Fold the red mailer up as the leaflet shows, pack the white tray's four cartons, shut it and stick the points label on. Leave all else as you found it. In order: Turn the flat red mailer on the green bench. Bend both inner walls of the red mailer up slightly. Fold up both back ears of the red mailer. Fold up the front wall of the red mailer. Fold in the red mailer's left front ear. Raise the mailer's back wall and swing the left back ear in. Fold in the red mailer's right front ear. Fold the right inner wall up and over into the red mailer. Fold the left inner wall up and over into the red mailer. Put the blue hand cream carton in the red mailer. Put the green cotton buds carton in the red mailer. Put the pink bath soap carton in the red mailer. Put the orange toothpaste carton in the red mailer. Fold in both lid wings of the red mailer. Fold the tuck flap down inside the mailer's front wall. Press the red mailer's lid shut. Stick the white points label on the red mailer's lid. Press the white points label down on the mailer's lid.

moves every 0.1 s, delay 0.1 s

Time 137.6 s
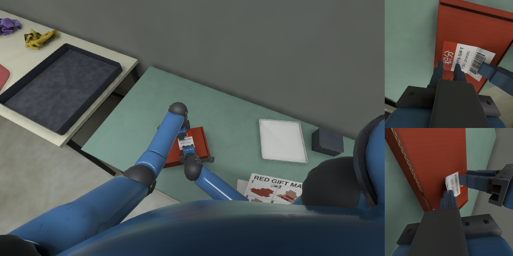C561 R493711345486571569485429569000e561649254 L485712362499600502520503402028e461636286 E488561

hold
hold
R500500500500500499500 L502503500500500499500
R501500500 L503507499
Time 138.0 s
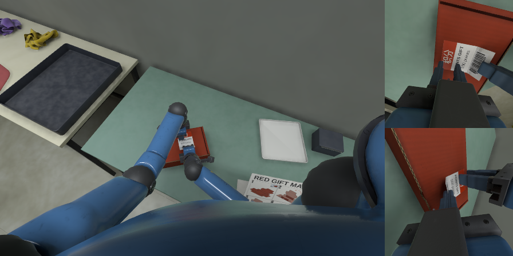C561 R493711345486571569485429569000e561649254 L485712362499600502520502402028e460636286 E488561

L501509499
L500509499
L500508498
R501501500500500499516 L499509497
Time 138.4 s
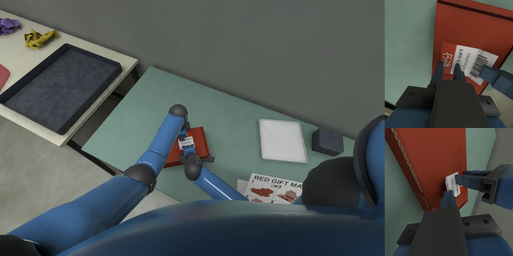C561 R494711345486571569485429569000e561650254 L486715362500600503520503402027e461636287 E488561

L499510496
L499509496
L500500498
R500498500 L503491500
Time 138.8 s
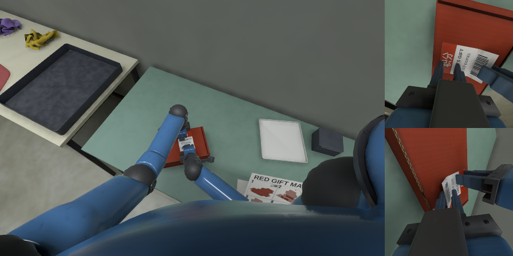C561 R494711345486571569485429569016e560649254 L485715362500600503520503402028e461636287 E488561

R501494492 L518491504
R507489482500500501524 L530497506
R524485476 L523504504
R542484474 L509507501
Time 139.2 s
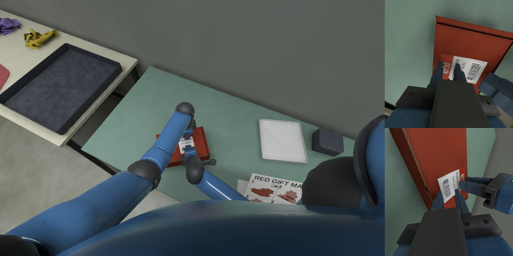C561 R497708340486571569485429569038e564649251 L494713363500600502520502402028e465633289 E488561

R552484475 L501510498
R552485478 L498509498
R540489484 L498510497
R526493491 L498509497
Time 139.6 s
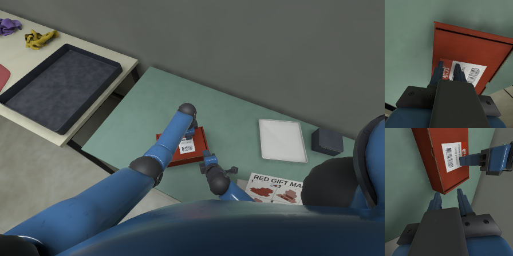C561 R518701330486571569485429569040e578641235 L494715364500600503520503402027e466632293 E488561

R513497498 L499500498
L500491498
L502488491
L504493479
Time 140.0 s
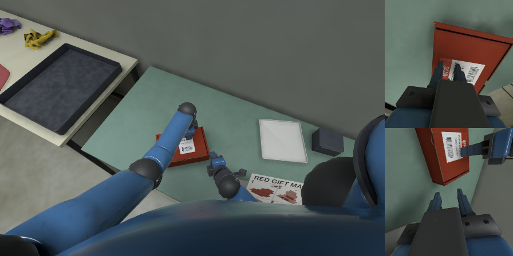C561 R523700327486571569485430569040e579638225 L495713362500600502520502402028e465632289 E488561

L506501466
L507504461
L505508474
L502510492
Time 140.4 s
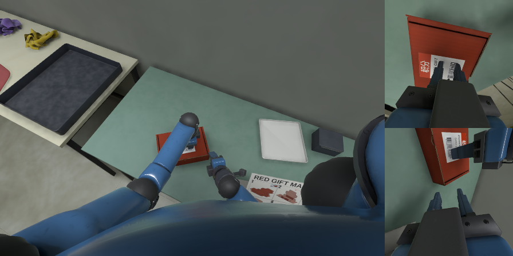C561 R523700328486571569485429569040e579638227 L497713349500600503520503402028e463640278 E488561

L499511499
L499510499
L499509498
L499508498
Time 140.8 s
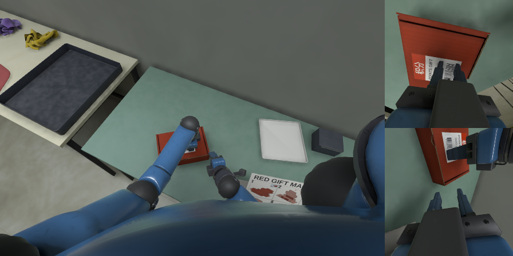C561 R523700328486571569485429569040e579638227 L497716348500600503520503402028e463641276 E488561

L499499499
L497491500
L484490499
L470498494
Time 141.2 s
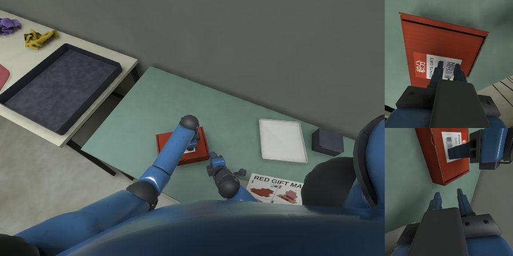C561 R523700327486571569485429569040e579638226 L496713347500600502520502402028e462641275 E488561

L477505494
L491508498
L499510499
L500510499
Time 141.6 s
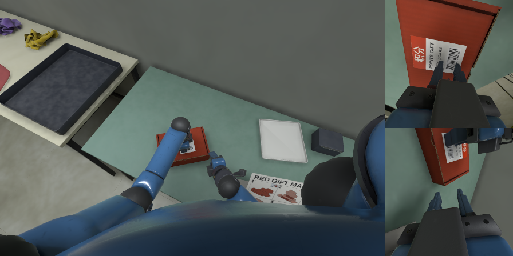C561 R523700328486571569485429569040e579638227 L489715346500600502520502402028e459644272 E488561

L500510498
hold
hold
hold
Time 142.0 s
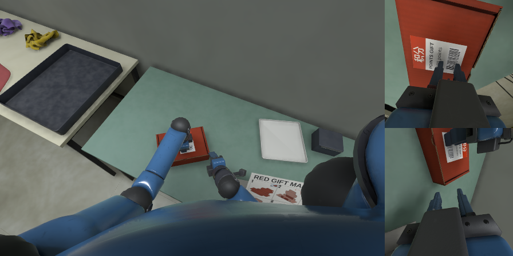C561 R523700328486571569485429569040e579638227 L488716347500600503520503402028e458644273 E488561

hold
R501500502
R501500503
L500510498
R500501502
